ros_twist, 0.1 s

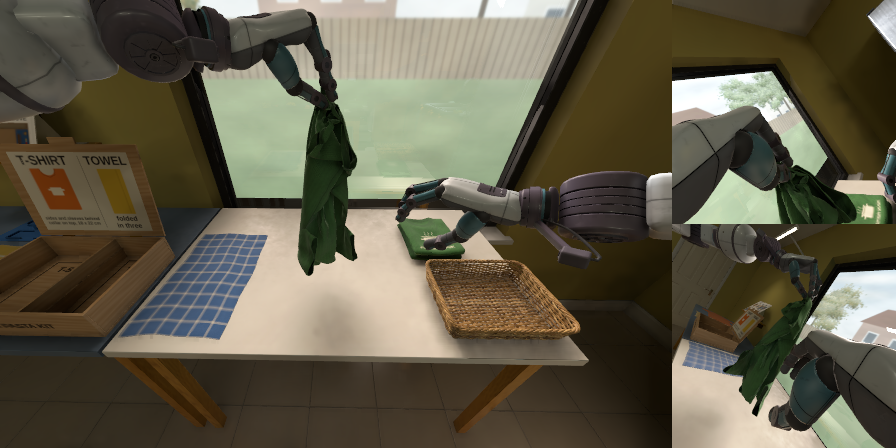R 610 -171 307, 33 48 -82, 48 66 58, 60, tips 21 18 153, 30 98 155, 6 98 154. L 700 18 543, 44 -54 -71, -46 54 -70, 0, tips 17 -46 153, 29 -61 154, 5 -64 155. Base. Head 0 35. Camera 233 0 581, 82 0 -57, 0 -100 0

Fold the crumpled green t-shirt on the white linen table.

right_twist: {linear: {x: 0.000, y: 0.000, z: 0.000}, angular: {x: 0.00, y: 0.00, z: 0.00}}
right_gripper: {position: 0.060}
right_thumb: {thumb_x: 0.000, thumb_y: 0.000, thumb_z: 0.000}
right_index: {index_x: 0.000, index_y: 0.000, index_z: 0.000}
right_middle: {middle_x: 0.000, middle_y: 0.000, middle_z: 0.000}
left_twist: {linear: {x: 0.000, y: 0.000, z: 0.000}, angular: {x: 0.00, y: 0.00, z: 0.00}}
left_gripper: {position: 0.000}
left_thumb: {thumb_x: 0.000, thumb_y: 0.000, thumb_z: 0.000}
left_index: {index_x: 0.000, index_y: 0.000, index_z: 0.000}
left_middle: {middle_x: 0.000, middle_y: 0.000, middle_z: 0.000}
cmd_vel: {linear: {x: 0.000, y: 0.000}, angular: {z: 0.00}}
head: {pan: 0.00, tilt: 0.00}
